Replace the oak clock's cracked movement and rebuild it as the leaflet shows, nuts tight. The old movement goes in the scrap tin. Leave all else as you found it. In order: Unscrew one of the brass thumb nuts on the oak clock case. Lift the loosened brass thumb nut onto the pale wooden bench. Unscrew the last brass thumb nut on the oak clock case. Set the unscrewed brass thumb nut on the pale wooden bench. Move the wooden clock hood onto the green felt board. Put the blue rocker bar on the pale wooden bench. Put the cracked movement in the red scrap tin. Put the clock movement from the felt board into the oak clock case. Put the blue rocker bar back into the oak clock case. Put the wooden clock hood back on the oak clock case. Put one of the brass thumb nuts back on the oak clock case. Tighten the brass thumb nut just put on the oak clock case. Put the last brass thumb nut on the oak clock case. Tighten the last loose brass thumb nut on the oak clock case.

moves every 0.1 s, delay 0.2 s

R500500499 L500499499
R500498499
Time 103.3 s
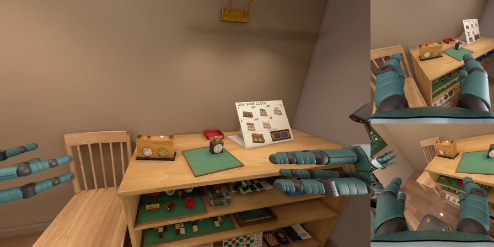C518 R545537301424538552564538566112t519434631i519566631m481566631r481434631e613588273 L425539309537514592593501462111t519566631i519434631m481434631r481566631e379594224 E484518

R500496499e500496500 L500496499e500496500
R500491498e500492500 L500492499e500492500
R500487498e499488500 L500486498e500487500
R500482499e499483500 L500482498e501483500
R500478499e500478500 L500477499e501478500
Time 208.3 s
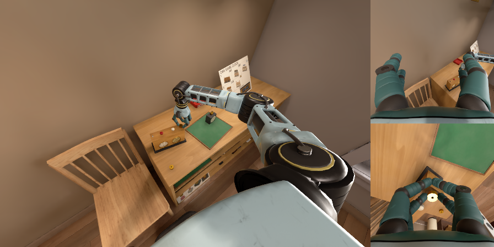C549 R495636374500600500593499462000t518493628i519506628m481518631r481483631e560573333 L405528286508514599600501492111t519566631i519434631m481434631r481566631e387583191 E467548

R491500497500429501500t500501499i500498499m500490497r500512496
R491500495500429500500t500505498i500492497m500486495r500516494
R492500493500429500500i500492497m500486495
R494499492501433500500
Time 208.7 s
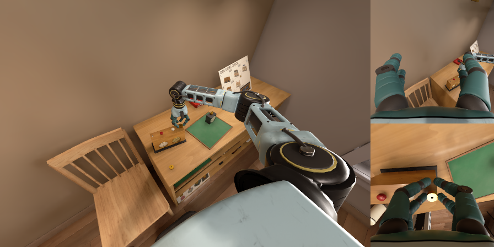C548 R492636374500600500590500544002t518491630i519509629m481517631r481482632e557572334 L405528286508514599600501492111t519566631i519434631m481434631r481566631e387583191 E467548

R497499493500453501500t500499500i500501500m500491497r500512496
R500499496500475501500t500497501i500505502m500495499r500507498
Rt500497501
R501500500500498500500t500499501i500501501m500493498r500510497
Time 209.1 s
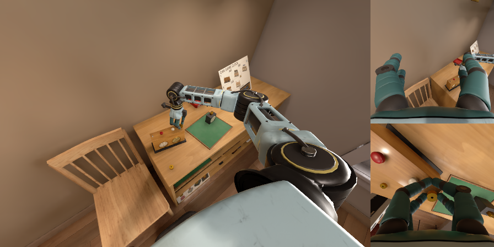C548 R489636371500600500540500592000t518493629i519507628m481517631r481482632e555571334 L405528286508514599600501492111t519566631i519434631m481434631r481566631e386583191 E467548

Rt500503499i500495498m500488496r500515495
Rt500505498i500492497m500486495r500517494
Rt500504498i500494497m500487495
R501499500500502500500t500498500i500501500m500492497r500511496
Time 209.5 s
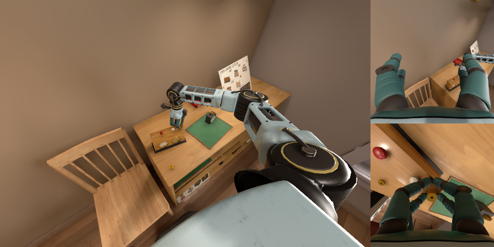C548 R489636371500600500536500593000t518492629i519508629m481517631r481482632e556571334 L405528286508514599600501492111t519566631i519434631m481434631r481566631e386583191 E467548

R501499501500507500500t500490502i500510502m500500499r500502498
R503499503500524500500t500485502i500516503m500506500r500496499
R505499505500542500500t500486502i500515503m500506500r500495499
R507499506500556500500m500506500r500495500e501499500
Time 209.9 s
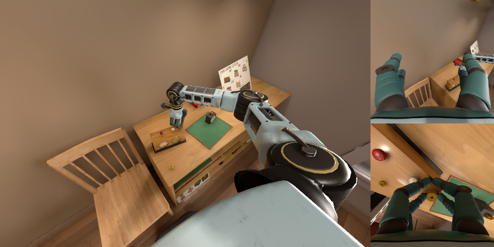C548 R489636371500600500541500591006t518488630i519510629m481518631r481481632e555571334 L405528286508514599600501492111t519566631i519434631m481434631r481566631e386583191 E467548

R508499505500561500500t500497500m500503500r500497500
R509499504500563500500r500499500
R510500502500559500500i500501500
R507500501500542500500
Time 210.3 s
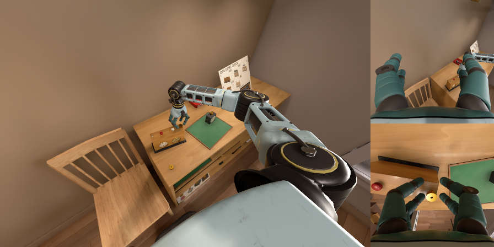C549 R491636373500600500588500548029t518477631i519522631m481523631r481477631e556571334 L405528286508514599600501492111t519566631i519434631m481434631r481566631e386583191 E467548

hold
hold
hold
hold
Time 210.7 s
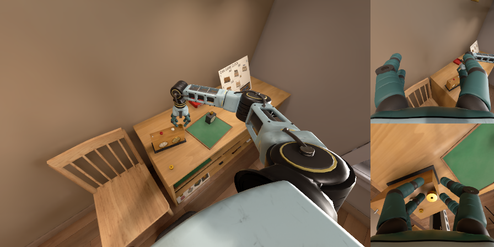C549 R493636374500600500600500504029t518477631i519523631m481523631r481477631e558572334 L405528286508514599600501492111t519566631i519434631m481434631r481566631e386584191 E467548

Rt500506500i500494500m500494500r500506500
R501500499t500502500i500497500m500498500r500502500
R501500499501499500500t500504499i500492498m500492498r500507498
Rt500505500i500494500m500495500r500505500
R501500499500498500500t500504500
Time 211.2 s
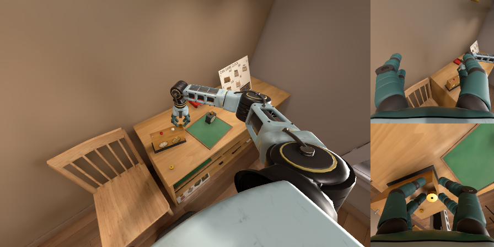C549 R493636374500600500600500504023t518480631i519520631m481520631r481480631e558572334 L405528286508514599600501492111t519566631i519434631m481434631r481566631e386584191 E467548

Rt500503501i500496501m500502501r500499501
R500499499500497500500t500504500i500497500m500502500
R499500499500493500500t500502499i500496498m500495498r500506498
R496499498500473500500t500505497i500492496m500489496r500512496
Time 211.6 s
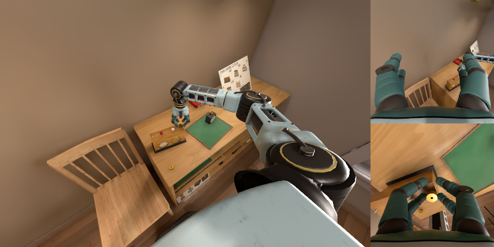C549 R494636374500600500600500506013t518485631i519514631m481518631r481480632e558572334 L405528286508514599600501492111t519566631i519434631m481434631r481566631e387584191 E467548

R493499496500451500500t500507497i500488495m500483495r500517495
R491499494501435500500m500485495
R492499493501433500500r500515495
R495499494500451500500t500500501i500500501m500490496r500511496
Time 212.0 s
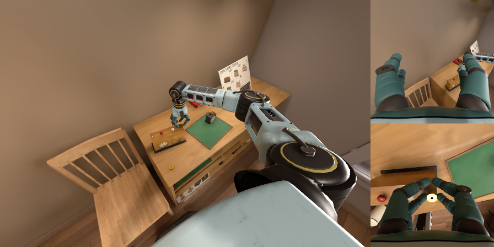C549 R492636373500600500591500542000t518491628i519506628m481517631r481482631e557572334 L405528286508514599600501492111t519566631i519434631m481434631r481566631e386584191 E467548

Rt500497501i500505502m500494498r500506498
Rt500497501i500504502
Rt500499500i500501500m500492497r500508497
Rt500503499i500495498m500487496r500514496
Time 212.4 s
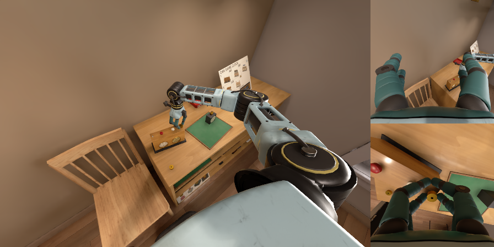C549 R490636372500600500557500582000t518490629i519506629m481517631r481482631e556571334 L405528286508514599600501492111t519566631i519434631m481434631r481566631e387583191 E467548

R501499499500500500500t500505498i500493496m500485494r500515494
R501498499i500494497m500485495
R501496499
R501494499t500497501i500505502m500494498r500506498
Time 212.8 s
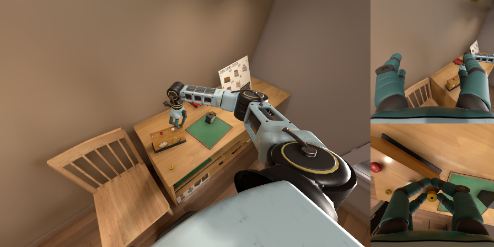C549 R490636372500600500557500582000t518491629i519504628m481516631r481482631e555571334 L405528286508514599600501492111t519566631i519434631m481434631r481566631e387584191 E467548

R501493499
R501493499i500504502m500494498
R501494499t500501499i500498499m500489496r500511496
Rt500505499i500493497m500485495r500515495
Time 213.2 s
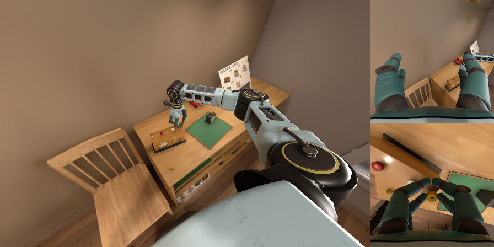C549 R490634372500600500557500582002t518489629i519508629m481517631r481482631e556570334 L405528286508514599600501492111t519566631i519434631m481434631r481566631e386584191 E467548

hold
Rt500503499
Rt500499500i500499500m500490497r500511497
Rt500496501i500504502m500494498r500506498
R501497499501500501500t500497501
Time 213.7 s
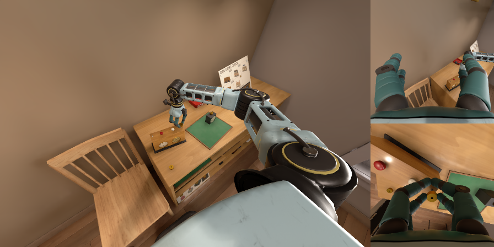C549 R490633372500600500557500582000t518492629i519505628m481516631r481482631e556570334 L405528286508514599600501492111t519566631i519434631m481434631r481566631e386584191 E467548

R503487495506500503500t500499500i500502500m500492497r500509497
R505478491512502507500t500504499i500495498m500487495r500514495
R510479487516514511500t500505498i500493496m500485494r500515494
R515488484516529514500i500494497
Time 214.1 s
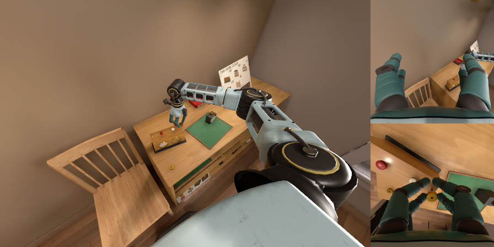C549 R490631371498600504557498582002t518489629i519508629m481517631r481482631e558570334 L405528286508514599600501492111t519566631i519434631m481434631r481566631e387584191 E467548

R520501480513541518500i500496498r500515495
R522510478510547521500t500497501i500504502m500494498r500506498
R523516475505549522500
R524518473501550523500i500504502
